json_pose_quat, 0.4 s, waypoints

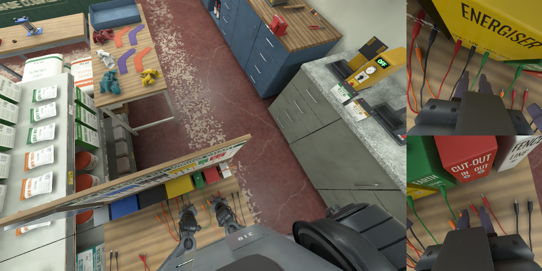R 129 -76 90, 36 0 -93, -11 -99 -4, 26. L 150 111 90, 36 3 -93, 20 -98 5, 26. Base. Camera 213 -19 1061, 34 -12 -93, -33 -94 0
{"right": {"position": [0.129, -0.076, 0.090], "rotation": [0.009, -0.981, 0.057, -0.184], "gripper": 0.026}, "left": {"position": [0.150, 0.111, 0.090], "rotation": [0.006, 0.977, 0.102, 0.185], "gripper": 0.026}, "base": [0.000, 0.000, 0.000]}

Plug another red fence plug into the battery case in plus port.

{"right": {"position": [0.098, -0.104, 0.086], "rotation": [-0.017, -0.980, 0.077, -0.184]}, "left": {"position": [0.132, 0.114, 0.086], "rotation": [-0.025, 0.973, 0.143, 0.182]}}
